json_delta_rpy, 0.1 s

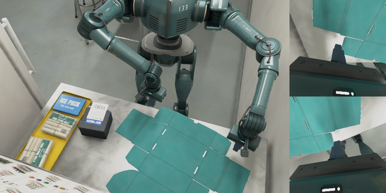R 424 -28 73, 0 0 -100, -37 -93 0, 0. L 587 347 57, -1 0 -100, -40 -92 1, 0. Base. Camera 1072 44 1005, -59 -10 -80, -15 99 -1

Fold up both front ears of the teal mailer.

{"right": {"position": {"x": -0.1, "y": -0.4, "z": -0.5}}}
